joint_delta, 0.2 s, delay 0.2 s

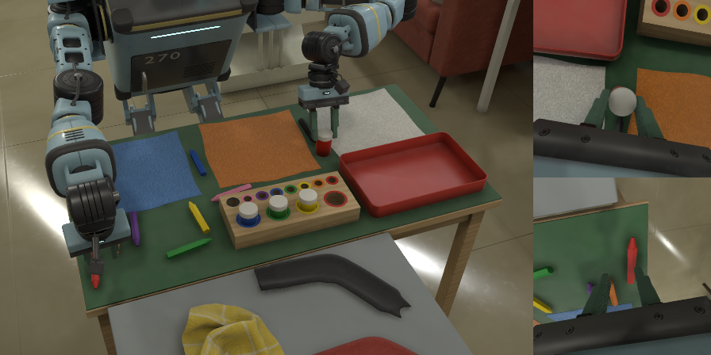R joints 126 10 -99 12 -82 106 -3, 665 -311 815, -29 -2 -96, 6 -100 0, 37. L joints 131 65 -97 134 73 -78 64, 462 255 817, 34 -5 -94, -13 -99 0, 38. Torso joints 277. Base. Camera 1518 -304 1731, -70 27 -67, 35 94 1

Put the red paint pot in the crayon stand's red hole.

R500498500497500500498500 L558497520493570468485496 B500500500
